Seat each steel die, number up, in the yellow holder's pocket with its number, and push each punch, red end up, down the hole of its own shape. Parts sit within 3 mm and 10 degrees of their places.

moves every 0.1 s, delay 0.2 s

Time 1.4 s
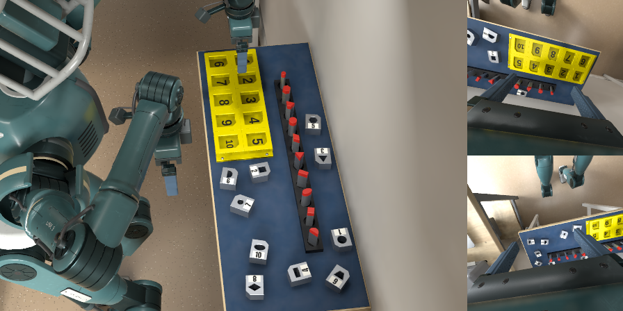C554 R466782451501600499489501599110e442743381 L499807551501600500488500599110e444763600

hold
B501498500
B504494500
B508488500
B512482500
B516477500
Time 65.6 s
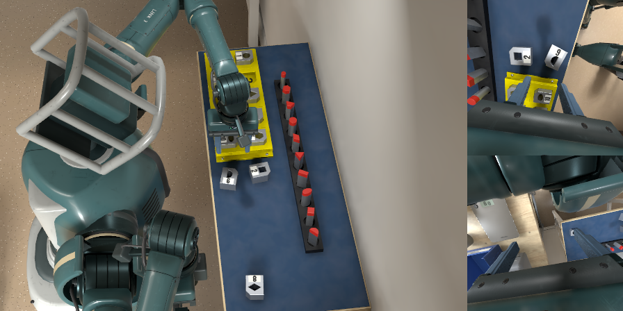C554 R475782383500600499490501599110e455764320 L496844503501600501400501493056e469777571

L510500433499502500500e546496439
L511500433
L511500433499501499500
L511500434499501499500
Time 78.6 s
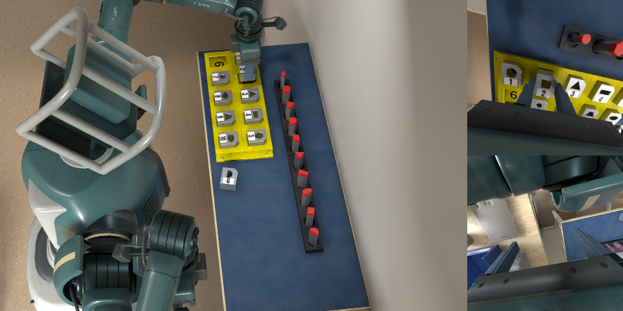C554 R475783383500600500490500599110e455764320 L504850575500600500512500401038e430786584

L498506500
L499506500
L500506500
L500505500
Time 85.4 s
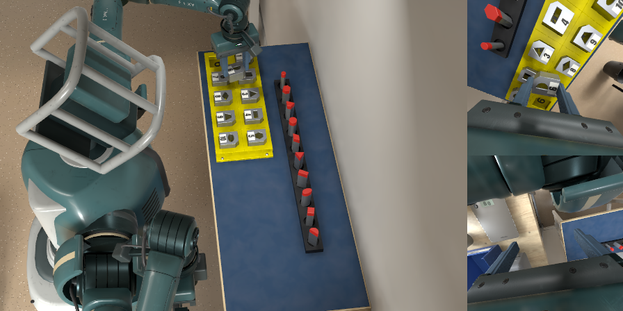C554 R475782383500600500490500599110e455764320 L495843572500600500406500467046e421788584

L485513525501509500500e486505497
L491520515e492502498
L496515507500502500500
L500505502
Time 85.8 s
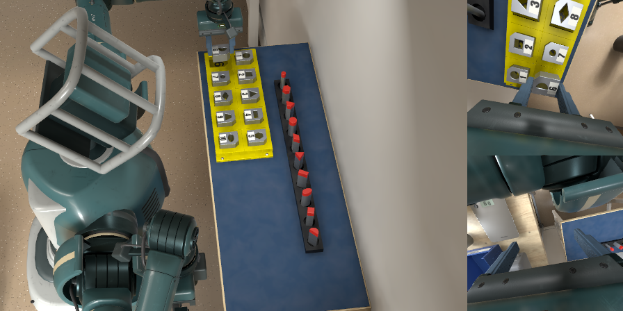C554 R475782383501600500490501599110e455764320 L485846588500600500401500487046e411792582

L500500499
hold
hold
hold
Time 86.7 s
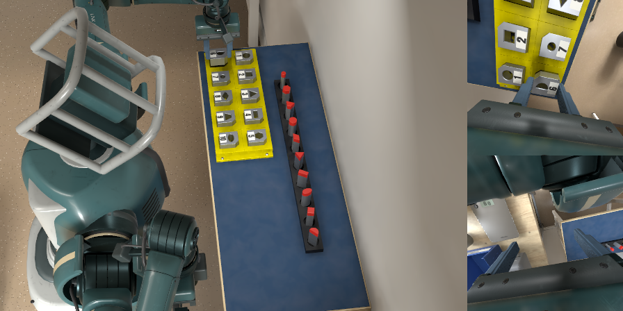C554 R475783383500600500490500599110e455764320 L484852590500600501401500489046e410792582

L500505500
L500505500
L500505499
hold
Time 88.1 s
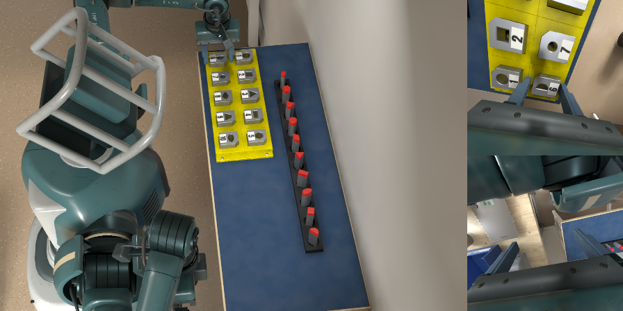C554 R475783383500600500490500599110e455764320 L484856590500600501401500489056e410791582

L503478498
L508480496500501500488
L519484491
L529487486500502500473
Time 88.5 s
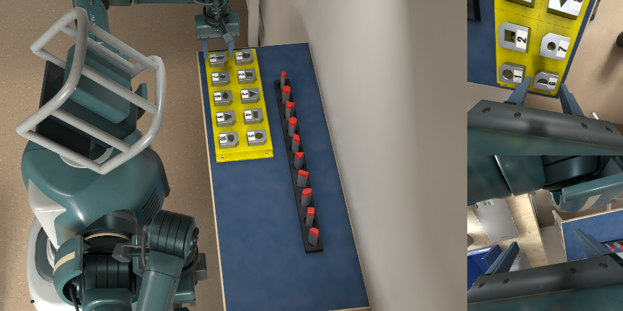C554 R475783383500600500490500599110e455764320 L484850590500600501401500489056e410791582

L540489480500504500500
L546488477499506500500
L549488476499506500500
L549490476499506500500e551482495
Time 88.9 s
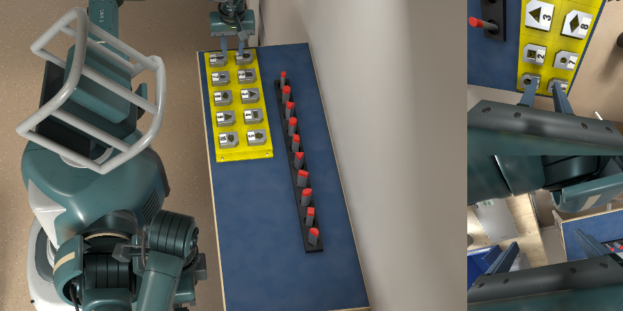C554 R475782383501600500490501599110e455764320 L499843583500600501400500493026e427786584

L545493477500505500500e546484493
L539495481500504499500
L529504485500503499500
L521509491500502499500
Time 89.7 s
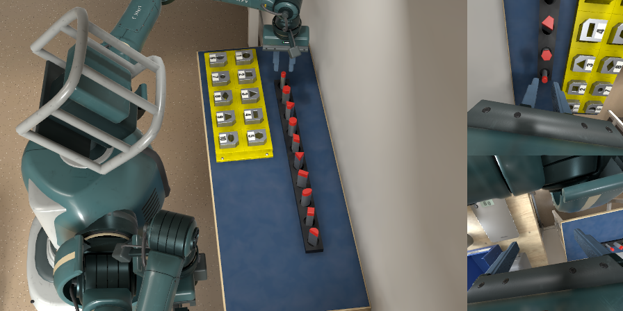C554 R475783383500600500490501599110e455764320 L527841569500600500400500504026e453780579

L500500500
hold
L500501500
L500506501
L500512501
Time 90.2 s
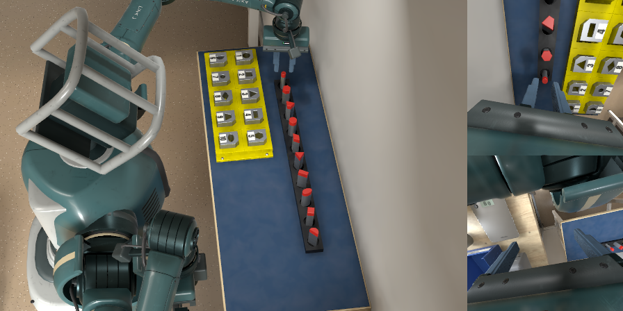C554 R475783383500600500490500599110e455764320 L527842569500600500400500504026e453780579

L501516500
L501516500
L500514500
L499509500500500500480
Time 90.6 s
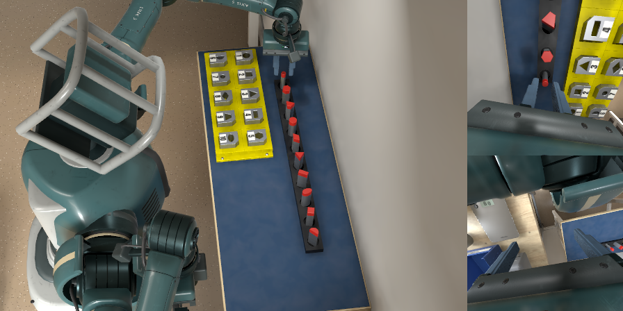C554 R475783383500600500490500599110e455764320 L527846569500600500400500504026e454781579

L500505500
hold
hold
hold
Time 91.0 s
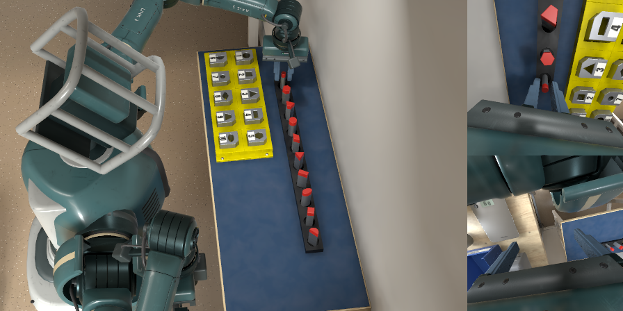C554 R475783383500600500490500599110e455764320 L527850570500600500400500504017e454782579

hold
L500498500
L500489500
L499480500
L495478500500501500500
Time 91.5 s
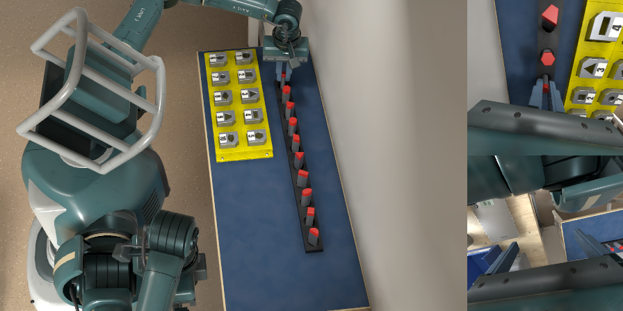C554 R475783383500600500490500599110e455764320 L527850570500600500400500504011e454782579

L489481501500503500500
L479486502500509500500
L467491503500515500500
L455496505500524500500
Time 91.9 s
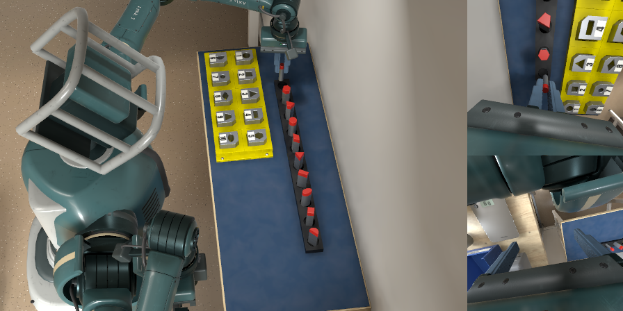C554 R475783383500600500490500599110e455764320 L524841570501600500400501508011e448781581

L448499505500531500500
L447501505500531501500
L451502505499528501500
L459503504499521501500
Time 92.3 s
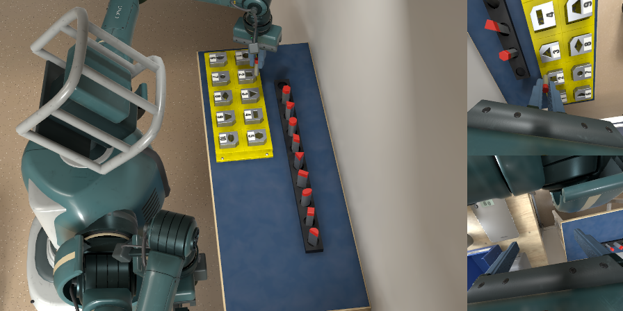C554 R475783383500600500490500599110e455764320 L507840571501600501408501539011e432784584

L469504503500513501500
L483504501500506501500e483509496
L495503501500502500500
hold
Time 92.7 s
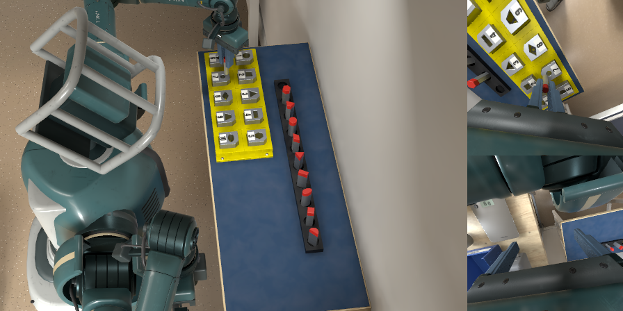C554 R475782383500600500490500599110e455764320 L489841573500600500425500566011e415789583

hold
hold
L501502499
L501505499
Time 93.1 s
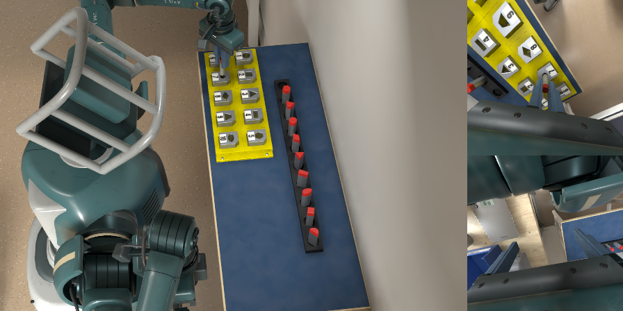C554 R475783383500600500490500599110e455764320 L487842573500600500426500567011e413791582

L500507500
L500507500
L500508500
L500510500
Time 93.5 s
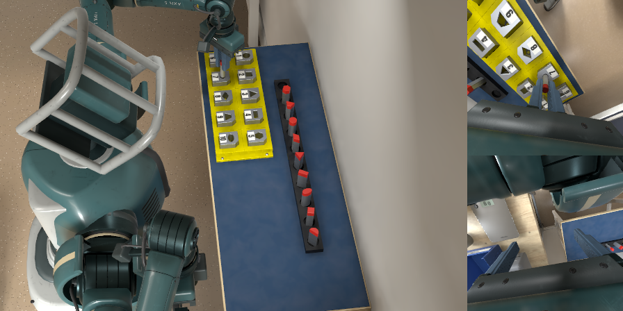C554 R475783383500600500490500599110e455764320 L488844573500600500426500567011e413791582

L500511500
L500510500
L500509500
L500507499
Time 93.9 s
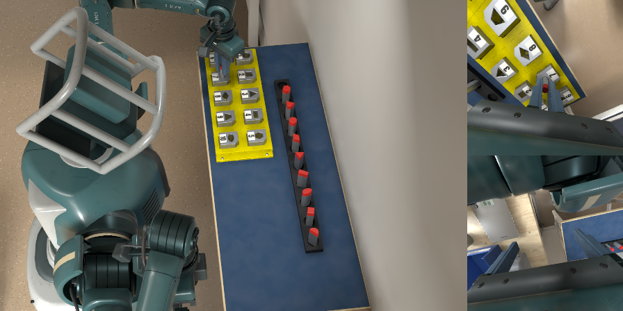C554 R475783383500600500490500599110e455764320 L488848573500600500426500567011e413791582

L500504500
hold
hold
L500501500500500500511
hold
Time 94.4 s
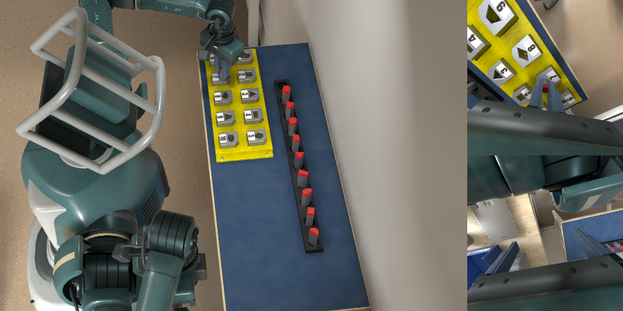C554 R475783383500600500490500599110e455764320 L488850573500600500426500567011e414791582

hold
hold
L500494500
L500482500
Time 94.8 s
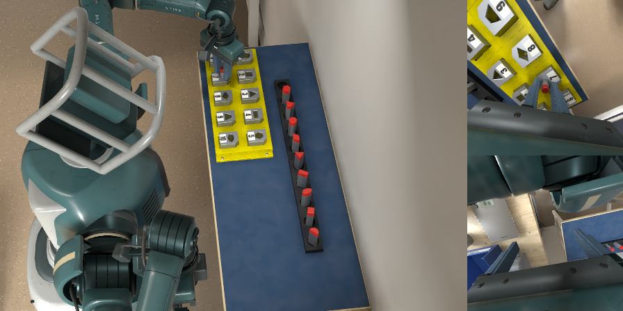C554 R475783383500600500490500599110e455764320 L488851573500600500426500567022e414791582

L500473499
L501469497
L506474489500501501500
L513484476500502501500
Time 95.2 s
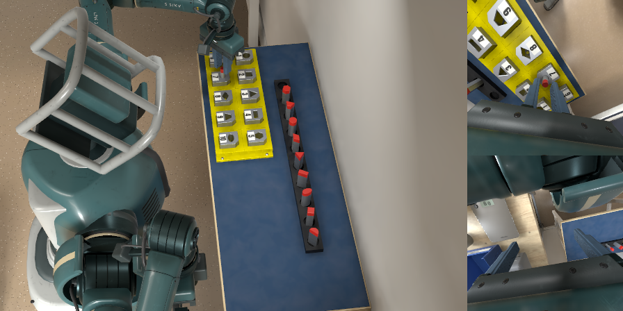C554 R475783383500600500490500599110e455764320 L488842573501600500426500567022e414790582

L520493463500504500503
L524497453500506500500
L527498448500508500500
L528499445500509500500e552480496
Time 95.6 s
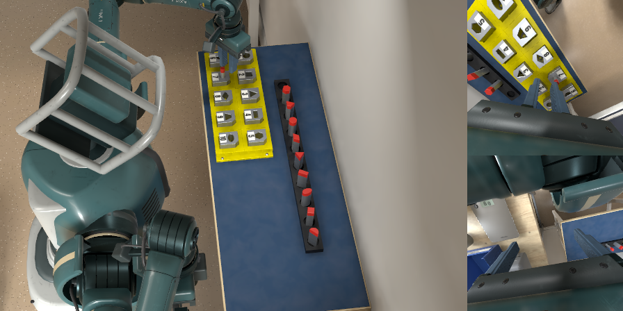C554 R475783383500600500490501599110e455764320 L493836563500600500428500570024e421788584

L529499445499509500500
L529499446499510500500
L528500446499510500503
L529500446500510500500
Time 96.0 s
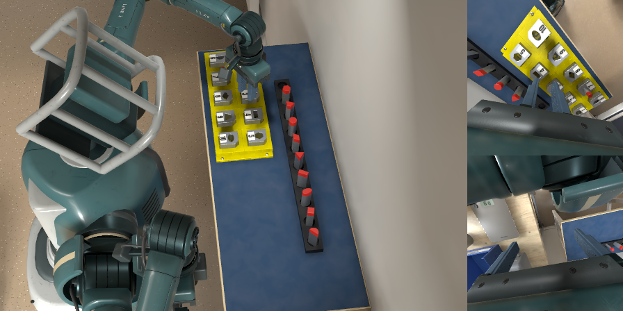C554 R475782383501600499490501599110e455764320 L505835540500600501438500578025e444780582

L529500445500510500500e554488471
L529499445499510499500e551488465
L529499446499510499500
L529500446500509499500
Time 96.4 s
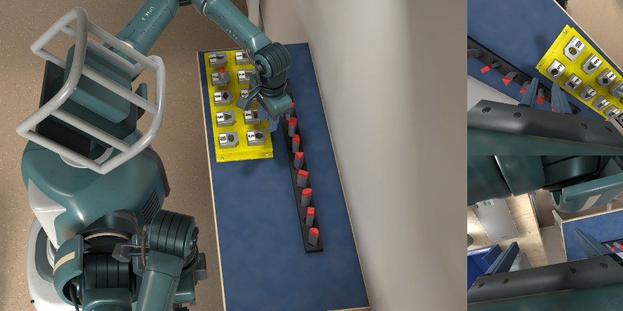C554 R475783383501600499490501599110e455764320 L518835516499600501450499587028e468774571

L529502447500508499500
L527505450499507500500
L522509459499505500500
L516515472500503499500e517505473
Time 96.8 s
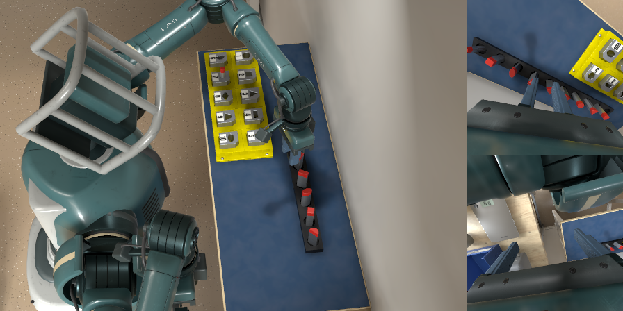C554 R475783383501600499490501599110e455764320 L530836493500600501462499593028e488772553

L510515484500502499500
L505509494
hold
L500500501
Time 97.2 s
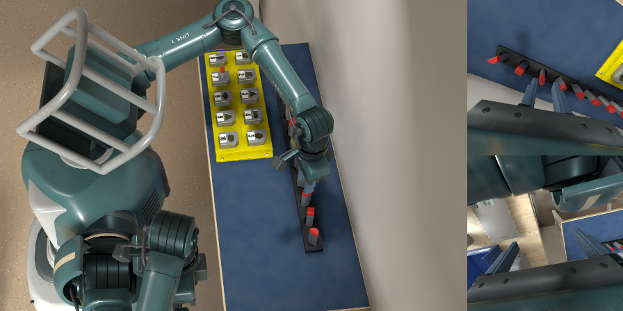C554 R475783383500600500490500599110e455764320 L537841479500600501468499595028e497774540

hold
hold
hold
hold
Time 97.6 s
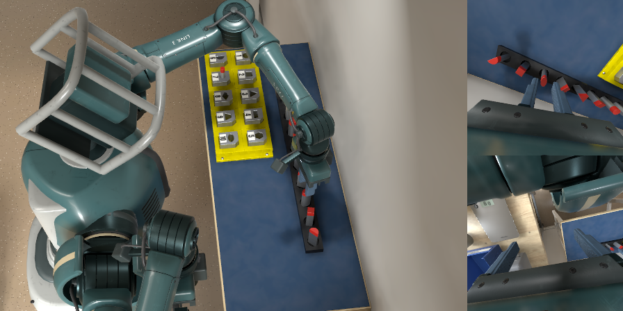C554 R475783383500600500490500599110e455764320 L538842479500600500468500595028e497775540

hold
L500500501
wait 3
L501506499500499500500
L503512498
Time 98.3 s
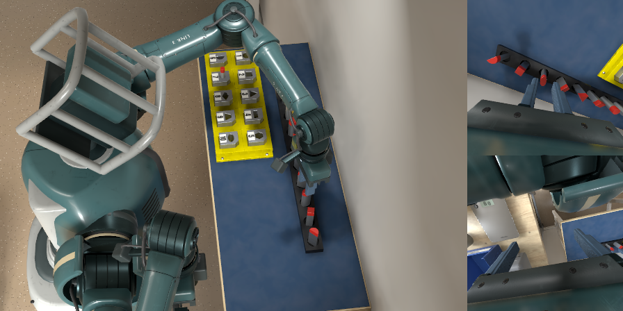C554 R475783383500600500490500599110e455764320 L538842479500600500468500595028e497775540

L502516498500499500500
L501516499
L500514500
L500510500500500500479
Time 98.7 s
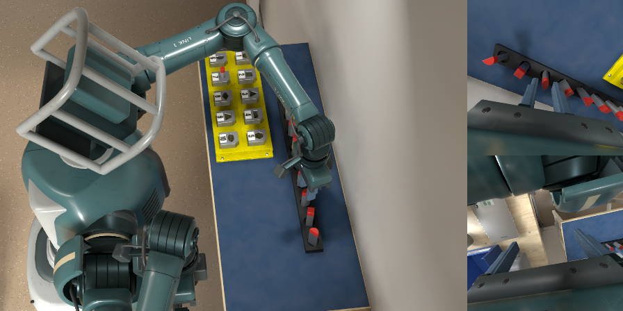C554 R475783383500600500490500599110e455764320 L538847479500600500467500594028e497777539

hold
L500501500
hold
hold
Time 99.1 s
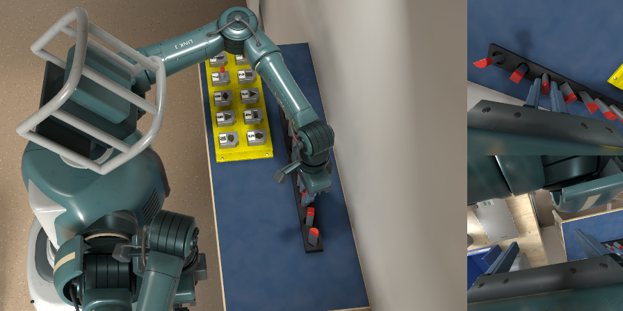C554 R475783383500600500490500599110e455764320 L538850479500600500467500594014e498779539

hold
L500498500
L500489500
L499480501
L492480504500497500500
L482485510500491500500
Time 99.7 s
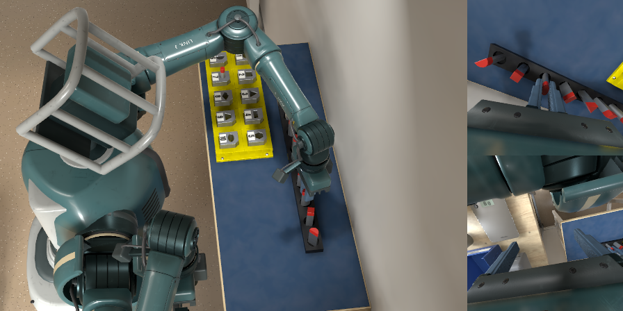C554 R475783383500600500490500599110e455764320 L538848479500600500467500594013e498779539

L470491519500482500500
L460494528500473500500
L455496536500464500500e468491540
L455497542500458501500e460493544
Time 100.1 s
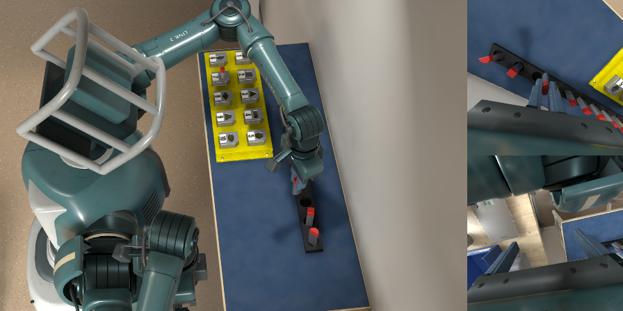C554 R475783383500600500490500599110e455764320 L531842483500600500454500589013e493774546

L456497546500455501500e454498543
L458498548500454501500e448502541
L461498548501457501500
L464499545501463501500
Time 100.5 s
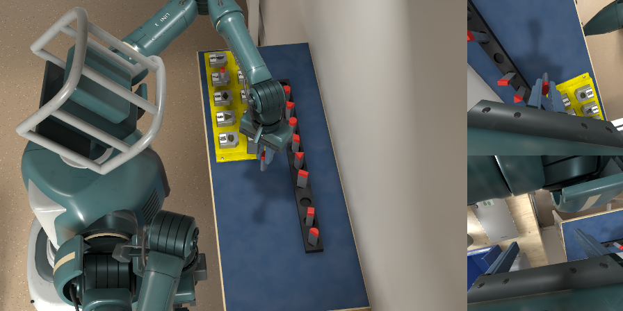C554 R475783383500600500490500599110e455764320 L512840500501600500412501548013e476772565

L471502537500474501500
L478504528500484501500
L488504516501492501500
L496502506
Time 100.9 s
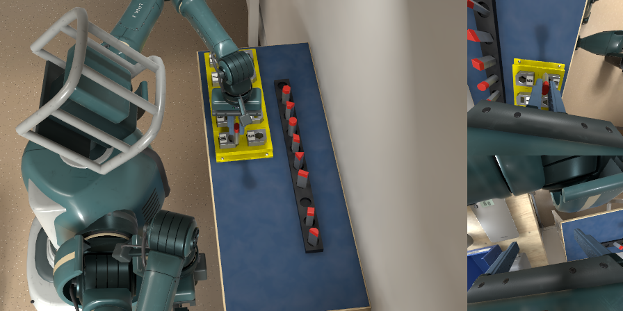C554 R475782383500600500490500599110e455764320 L497840519501600499400501496013e453776579

L500501501
L501500500500500500500
hold
L500500500
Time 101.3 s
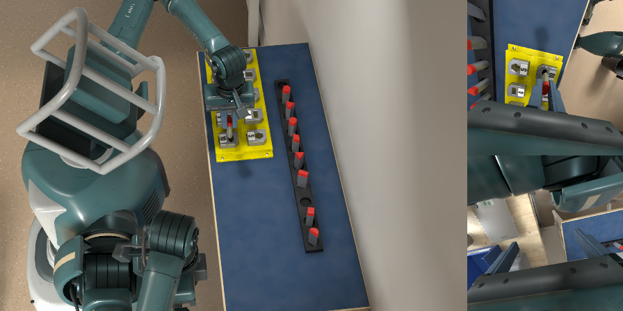C554 R475783383500600500490500599110e455764320 L493841523500600500401500489013e447779581

hold
L501502499500500499500
L503503498
L502504498
L501504499
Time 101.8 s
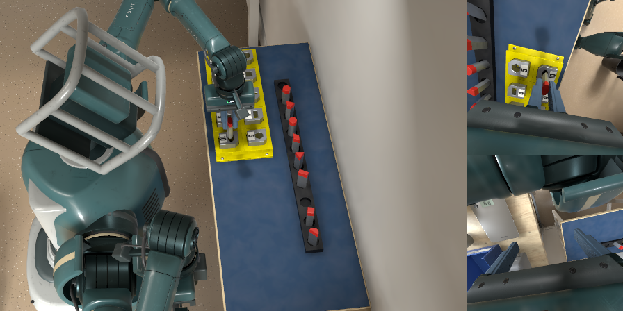C554 R475782383500600500490500599110e455764320 L494842523501600500401501489013e447779581

L500504500
L500505500
L500507500
L500509500
